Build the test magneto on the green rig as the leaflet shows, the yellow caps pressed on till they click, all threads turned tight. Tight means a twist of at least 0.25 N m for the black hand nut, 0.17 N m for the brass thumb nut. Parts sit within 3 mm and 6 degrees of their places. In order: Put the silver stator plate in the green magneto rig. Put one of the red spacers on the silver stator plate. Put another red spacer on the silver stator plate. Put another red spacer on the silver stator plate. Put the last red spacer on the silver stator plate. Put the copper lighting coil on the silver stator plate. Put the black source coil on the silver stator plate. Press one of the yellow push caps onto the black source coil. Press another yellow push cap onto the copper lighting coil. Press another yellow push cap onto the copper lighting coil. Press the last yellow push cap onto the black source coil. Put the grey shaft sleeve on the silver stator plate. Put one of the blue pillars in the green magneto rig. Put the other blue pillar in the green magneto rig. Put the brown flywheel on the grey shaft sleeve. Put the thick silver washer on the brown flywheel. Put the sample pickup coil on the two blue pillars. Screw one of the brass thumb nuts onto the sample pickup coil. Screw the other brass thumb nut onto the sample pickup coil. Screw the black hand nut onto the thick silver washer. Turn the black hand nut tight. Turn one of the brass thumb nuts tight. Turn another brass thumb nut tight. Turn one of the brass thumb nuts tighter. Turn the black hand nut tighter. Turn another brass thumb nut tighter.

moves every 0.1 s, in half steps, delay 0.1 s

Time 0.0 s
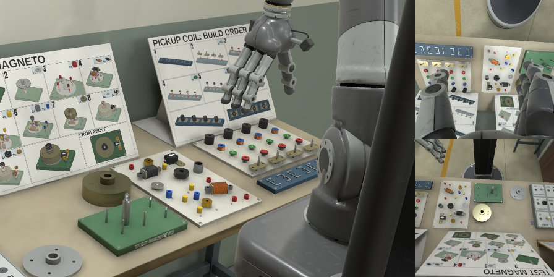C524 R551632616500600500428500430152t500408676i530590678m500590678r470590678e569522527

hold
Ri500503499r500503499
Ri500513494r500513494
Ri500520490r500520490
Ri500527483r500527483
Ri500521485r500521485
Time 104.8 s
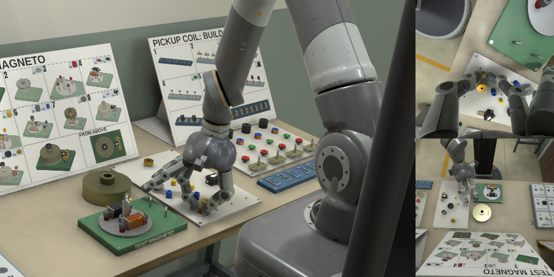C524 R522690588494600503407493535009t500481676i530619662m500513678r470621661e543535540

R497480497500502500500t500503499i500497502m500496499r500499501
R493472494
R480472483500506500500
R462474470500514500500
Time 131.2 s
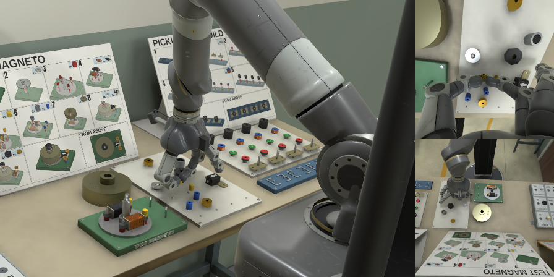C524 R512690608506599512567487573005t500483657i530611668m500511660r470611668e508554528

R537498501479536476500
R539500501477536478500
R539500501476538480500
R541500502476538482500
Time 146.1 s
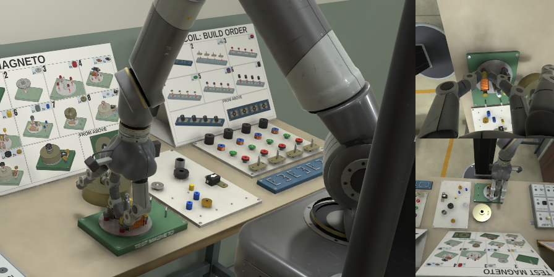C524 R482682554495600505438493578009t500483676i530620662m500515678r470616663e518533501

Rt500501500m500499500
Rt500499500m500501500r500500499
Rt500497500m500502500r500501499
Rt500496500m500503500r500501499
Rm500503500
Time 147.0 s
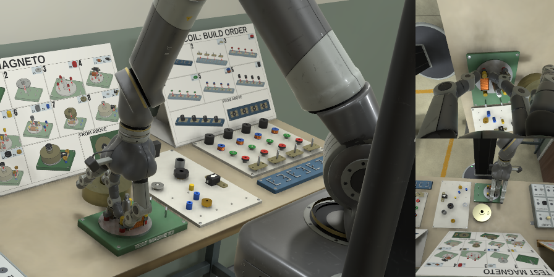C524 R482682554495600505438493578017t500479676i530621660m500519678r470620660e518533501

R506480491i500502498
R512486484i500502499
R515502481r500504496
R512512486r500505496
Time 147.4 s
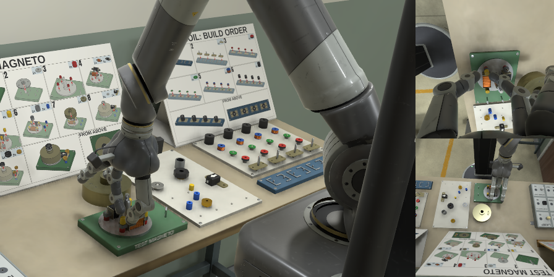C524 R484679552495600505438493578018t500478676i530625657m500519678r470621661e521531499

R506518493
R503516497r500503497
Rm500496500
Rm500495500
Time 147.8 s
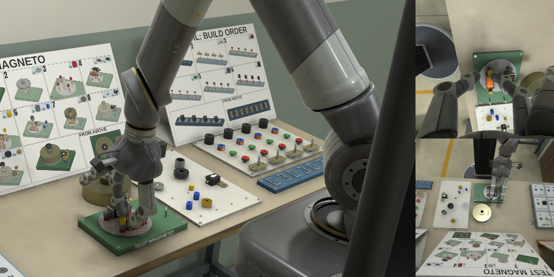C524 R485680551494600506438491578021t500478676i530625657m500522678r470625657e521531499

Rm500495500
R503510495t500501500m500497500
R503494495t500502499i500497502r500496503
R505476497i500496503r500494505
R509454513499498498500t500499500i500501499r500501499
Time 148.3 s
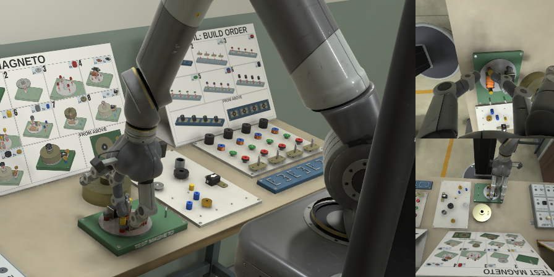C524 R485679551495600506438492578020t500479676i530623659m500523678r470622659e522530498

R518442535
R533462568498494500500
R548492598498492500500e504508552
R556514615500492498500
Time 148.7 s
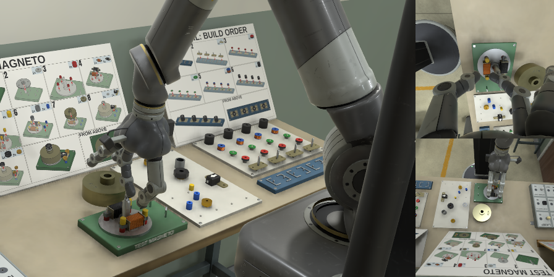C524 R490670561495600505435493576018t500478676i530624657m500520678r470624657e527528503

R558522615500490500500
R560524616500490500500
R562526616500492500500
R559526613502492500500
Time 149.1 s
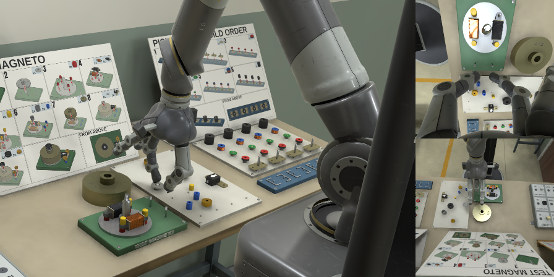C524 R503675587495600504430494571018t500478676i530624657m500520678r470624657e527534522

R556524608502492500500
R549522594502492500500
R539522575502494500500e507532555
R522524545502496500500e501526537
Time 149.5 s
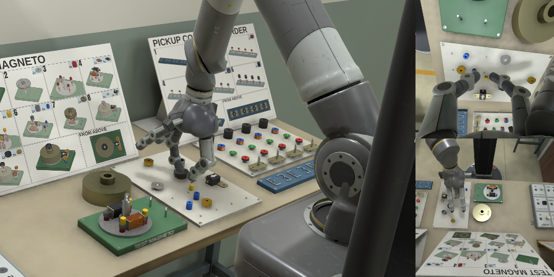C524 R515680609495600503425494566018t500478676i530624657m500520678r470624657e529543538

R511526521e498520524
R504518507
hold
hold
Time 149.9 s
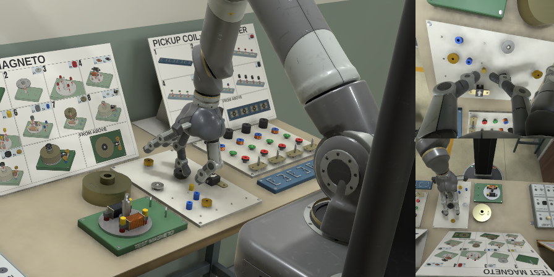C524 R517685614495600504425494565018t500478676i530624657m500520678r470624657e528545542

hold
R500514500
R500528500
R500530500
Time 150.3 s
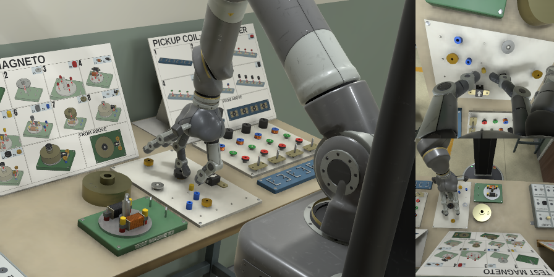C524 R517687614495600504425494566018t500478676i530624657m500520678r470624657e528547543

R500524500
R500512500
hold
hold
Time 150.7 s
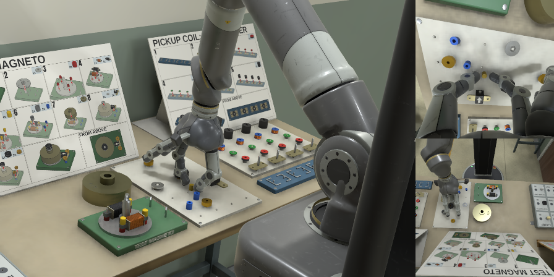C524 R517691614495600504425494566018t500478676i530624657m500520678r470624657e528549545

hold
hold
R500500500
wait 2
Rt500504500m500496500
hold
Rt500504500m500496500
Rt500504500m500496500
